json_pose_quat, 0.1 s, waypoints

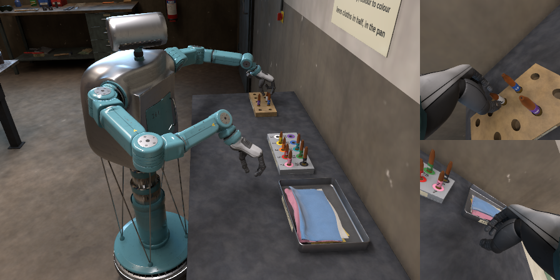R 571 -115 122, 7 0 -100, 100 0 7, 20, tips 15 29 124, 21 64 125, 4 64 125. L 424 667 79, 8 4 -100, -91 -42 -8, 16, tips 15 -25 124, 15 -68 125, 6 -43 74. Base. Camera 825 -1049 846, -35 78 -52, 92 39 -3
{"right": {"position": [0.571, -0.115, 0.122], "rotation": [0.024, 0.706, 0.707, 0.026], "gripper": 0.020, "thumb": [0.015, 0.029, 0.124], "index": [0.021, 0.064, 0.125], "middle": [0.004, 0.064, 0.125]}, "left": {"position": [0.424, 0.667, 0.079], "rotation": [0.036, -0.841, 0.540, -0.023], "gripper": 0.016, "thumb": [0.015, -0.025, 0.124], "index": [0.015, -0.068, 0.125], "middle": [0.006, -0.043, 0.074]}, "base": [0.000, 0.000, 0.000]}

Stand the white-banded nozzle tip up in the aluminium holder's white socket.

{"right": {"position": [0.570, -0.115, 0.122], "gripper": 0.021, "middle": [0.004, 0.064, 0.126]}, "left": {"position": [0.424, 0.667, 0.068], "rotation": [0.036, -0.841, 0.539, -0.023], "thumb": [0.015, -0.024, 0.124], "index": [0.015, -0.069, 0.125], "middle": [0.007, -0.043, 0.073]}}
